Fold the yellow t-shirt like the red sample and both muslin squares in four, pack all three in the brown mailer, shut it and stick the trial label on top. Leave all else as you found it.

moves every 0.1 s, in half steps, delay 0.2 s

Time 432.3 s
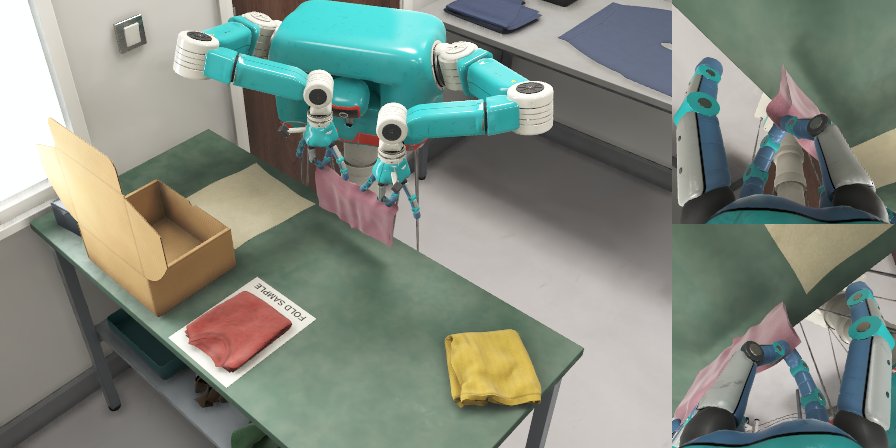C541 R484778629500600500565500576000t500498622i575500622m500507623r424500622e415706640 L524778591500600500435500424000t500504621i575500622m500496622r419500620e596716589

hold
hold
hold
R498506501502500499500 L500506500500500497500
R497514500503500498500 L499512498
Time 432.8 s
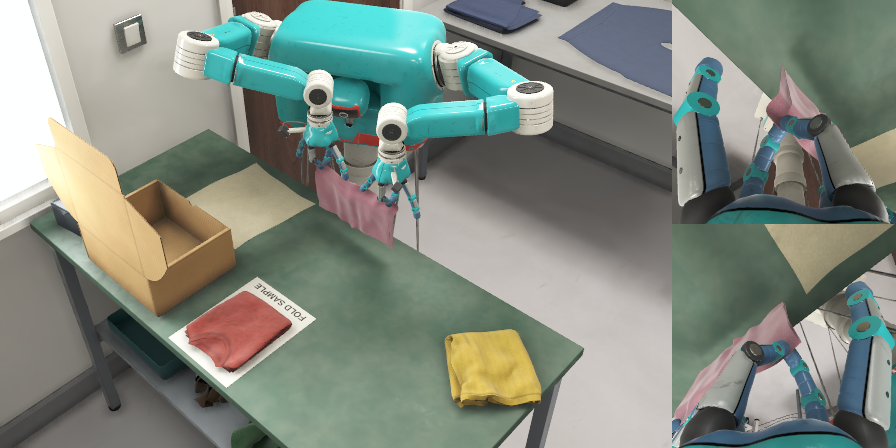C541 R484778629500600500565500576000t500498622i575500622m500507623r424500622e415706640 L524778591500600500435500424000t500504621i575500622m500496622r419500620e596716589

R496518498503500498500 L497518495502500496500
R495520496503500498500 L495520496504500495500
R494522495505500497500 L494522495504500495500
R491524494504500495500 L493524493504498495500
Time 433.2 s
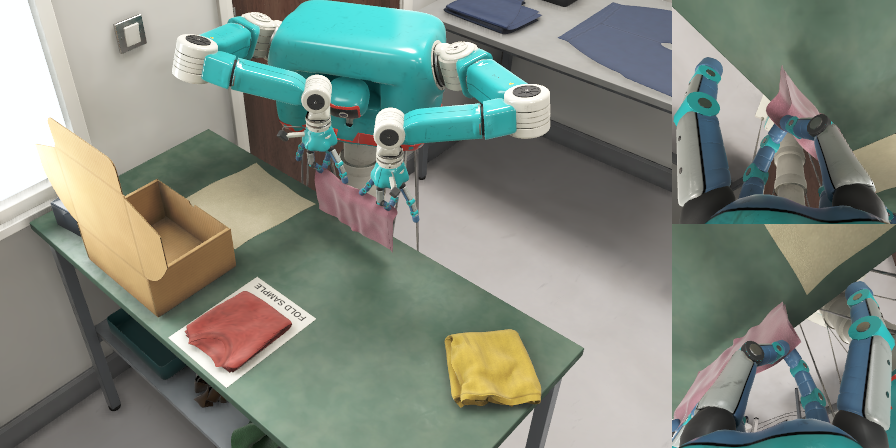C541 R484781629501600502565498576000t500498622i575500622m500507623r424500622e414708640 L524781590502600502435503424000t500504621i575500622m500496622r419500620e594717588

R489526491504500495500 L490524490504498495500
R488526489505500497500 L488524486504500495500
R482526485507500495500 L485524482504500495500
R479526481505500494500 L482526481504500495500
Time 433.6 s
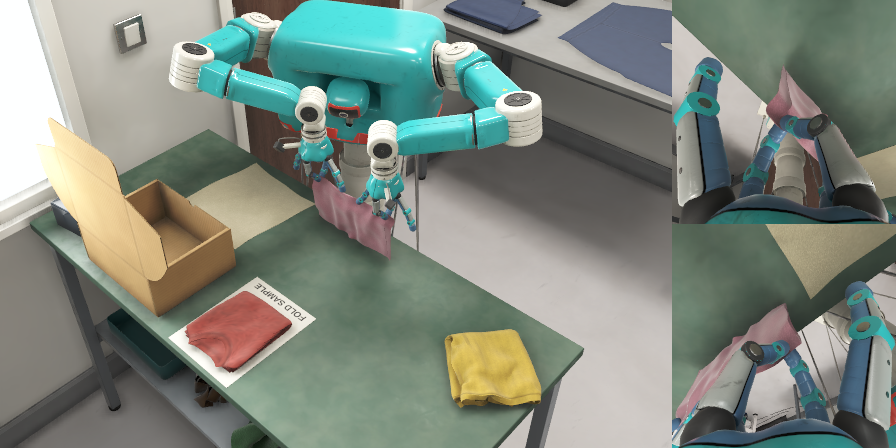C541 R482786627505600505565493575000t500498622i575500622m500507623r424500622e411713640 L522787588506600505435508424000t500504621i575500622m500496622r419500620e590721586

R476526480505500494500 L481526479505500494500
R476526480507500495500 L479524478507500495500
R478528479507500495500 L479526478507500495500
R475528478505500494500 L479526478505500494500
